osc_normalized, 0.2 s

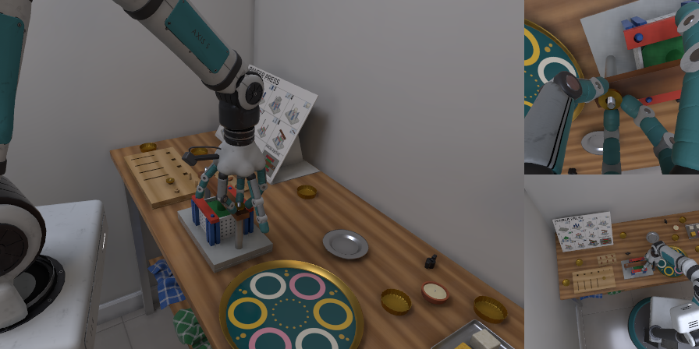R 427 227 966, 0 1 -100, 81 59 1, 21, tips 0 -19 147, 89 -29 145, 10 14 148, -12 16 147, -94 -30 144. Base. Camera 282 -432 1416, 25 84 -49, 96 -27 3

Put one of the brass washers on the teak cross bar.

[0.000, 0.000, 0.000, 0.000, 0.000, 0.000, 0.69, 0.000, -0.017, 0.004, 0.010, -0.002, -0.005, 0.016, 0.017, 0.001, -0.015, 0.013, 0.002, -0.009, -0.002, -0.003, 0.000, 0.000, 0.000]
